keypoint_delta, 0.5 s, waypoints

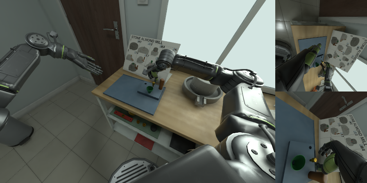R 107 379 497, 23 97 13, -47 0 88, 32, tips 15 23 124, 23 71 125, 6 71 125, -10 40 66, -22 39 60. L -208 215 480, 96 -4 28, 3 -96 -27, 30, tips 56 -104 75, 27 -144 97, 4 -154 102, -18 -145 97, -40 -124 85. Base. Camera 477, 0 71 70, 100 0 0

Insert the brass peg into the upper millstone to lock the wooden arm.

R504529498490500516507500486t501507499i500496500m500496500r500500499l501500499 L500499501501506499501497497t500500500i500501500m500500500r500500500l500500500 B500500500
